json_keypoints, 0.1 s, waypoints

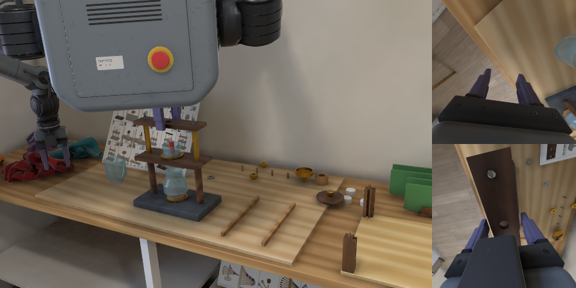R 315 2 286, 0 0 -100, 87 -49 0, 72. L 399 400 143, 0 0 -100, 27 -96 0, 56. Base. Camera -848 -170 611, 94 3 -33, 1 -100 -7
{"right": {"points": [315.0, 1.8, 406.5, 275.0, 24.2, 286.5, 354.9, -20.7, 286.5]}, "left": {"points": [399.8, 400.5, 263.4, 409.7, 363.9, 143.4, 389.1, 436.8, 143.4]}, "base": [0.0, 0.0, 0.000]}

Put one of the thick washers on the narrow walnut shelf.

{"right": {"points": [317.2, 0.5, 428.8, 277.2, 23.0, 308.8, 357.1, -21.9, 308.8]}, "left": {"points": [399.4, 400.1, 263.4, 409.5, 364.1, 143.2, 388.6, 436.9, 143.6]}, "base": [0.2, -0.6, 0.000]}
